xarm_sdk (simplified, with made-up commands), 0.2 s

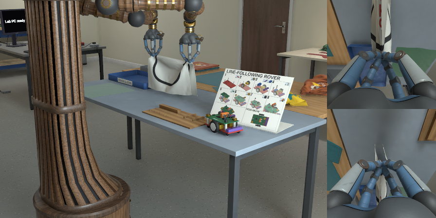R 737 -186 1045, 2 0 -100, -71 71 -2, 6, tips 0 -13 179, 11 0 178, -1 13 177, -11 3 177. L 735 192 1046, 2 0 -100, -71 -71 -1, 4, tips 0 13 179, 13 0 178, 0 -11 178, -10 -2 178. Base. Camera -1117 -2145 1467, 62 74 -27, 77 -64 -1
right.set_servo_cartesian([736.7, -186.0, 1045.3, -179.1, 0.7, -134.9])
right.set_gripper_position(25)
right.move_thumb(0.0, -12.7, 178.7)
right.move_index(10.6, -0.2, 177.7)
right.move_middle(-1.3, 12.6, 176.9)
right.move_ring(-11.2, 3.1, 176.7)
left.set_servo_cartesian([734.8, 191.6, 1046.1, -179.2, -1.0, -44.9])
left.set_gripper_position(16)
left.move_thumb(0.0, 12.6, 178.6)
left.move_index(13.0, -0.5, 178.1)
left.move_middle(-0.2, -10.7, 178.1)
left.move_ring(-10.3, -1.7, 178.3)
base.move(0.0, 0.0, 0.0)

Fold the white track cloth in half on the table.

right.set_servo_cartesian([717.5, -186.8, 1028.3, -178.2, 1.8, -134.9])
right.set_gripper_position(2)
right.move_thumb(0.0, 11.2, 162.5)
right.move_index(-21.5, 0.2, 154.0)
right.move_middle(-0.3, -16.4, 154.9)
right.move_ring(18.1, 0.4, 154.5)
left.set_servo_cartesian([714.9, 191.5, 1029.5, -178.1, -1.8, -44.9])
left.set_gripper_position(0)
left.move_thumb(0.0, -11.1, 162.6)
left.move_index(-20.0, 0.4, 153.8)
left.move_middle(0.1, 21.6, 153.5)
left.move_ring(23.8, 0.5, 152.6)
base.move(0.0, -0.2, 0.0)
